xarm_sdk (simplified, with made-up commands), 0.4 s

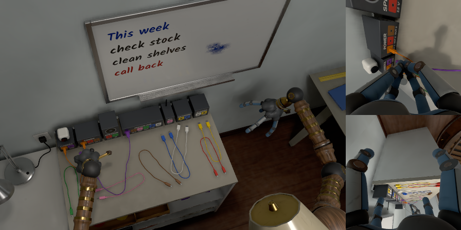R 744 -404 95, 9 49 -87, -59 73 35, 195, tips 0 -110 179, 109 0 179, 0 109 179, -109 0 179. L 786 539 87, 57 14 -81, -39 -82 -42, 0, tips 0 9 180, 10 0 183, -2 -9 183, -13 0 180. Base. Camera 67 357 1755, 44 -17 -88, -29 -96 4
right.set_servo_cartesian([743.6, -403.8, 95.2, 157.7, 20.8, -149.3])
right.set_gripper_position(850)
right.move_thumb(0.0, -109.6, 178.9)
right.move_index(109.4, 0.0, 179.0)
right.move_middle(0.0, 109.4, 179.0)
right.move_ring(-109.4, 0.0, 179.0)
left.set_servo_cartesian([785.9, 538.7, 87.4, -152.7, -24.7, -37.9])
left.set_gripper_position(0)
left.move_thumb(0.0, 9.2, 180.3)
left.move_index(9.8, -0.3, 183.4)
left.move_middle(-1.5, -9.3, 183.4)
left.move_ring(-12.9, 0.1, 179.9)
base.move(0.0, 0.0, 0.0)

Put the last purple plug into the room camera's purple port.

right.set_servo_cartesian([743.5, -403.6, 94.8, 157.7, 20.8, -149.3])
left.set_servo_cartesian([777.4, 482.4, 73.2, -152.7, -24.6, -37.8])
left.set_gripper_position(2)
left.move_thumb(0.0, 1.1, 176.0)
left.move_index(-4.4, -0.1, 176.3)
left.move_middle(0.4, 5.2, 176.2)
left.move_ring(-2.8, 0.0, 174.5)
base.move(0.1, 0.0, 0.0)
